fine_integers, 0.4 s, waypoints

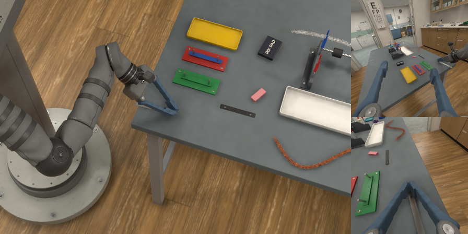R 560 -41 818, 76 -16 -63, -21 -98 0, 0. L 412 348 1051, 83 -50 -24, -55 -76 -33, 124. Camera 732 -810 2265, -10 46 -88, 98 22 1
55989,-4055,81778,27469,-2881,13049,0,41166,34811,105086,21503,-10239,18604,12400

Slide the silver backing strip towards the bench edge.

54718,-3844,81291,27528,-2868,12933,43,41181,34812,105079,21507,-10237,18602,12400
